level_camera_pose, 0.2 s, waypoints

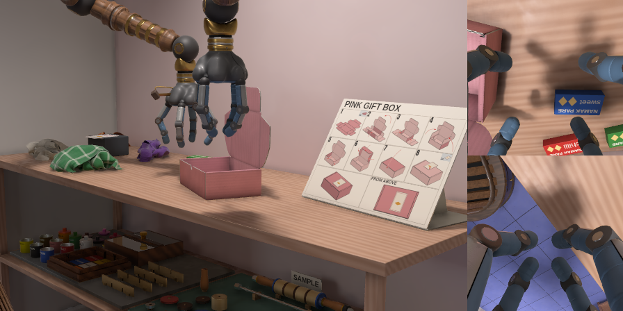R -31 160 1479, 0 100 0, 80 0 -60, 32, tips 0 -26 179, 25 0 179, 0 26 178, -26 0 178. L -147 251 1994, 1 100 0, -98 1 18, 111, tips 0 66 179, 65 0 179, 0 -65 179, -65 0 179. Base. Camera 373, 0 15 99, 100 0 0
R492540620500600500580500440032t500500500i500500500m500500500r500500500 L463563749501600500402501518111t500500500i500500500m500500500r500500500 B500500500

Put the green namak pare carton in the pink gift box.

Rt500501500 L464563763500600500401500511112t500500501
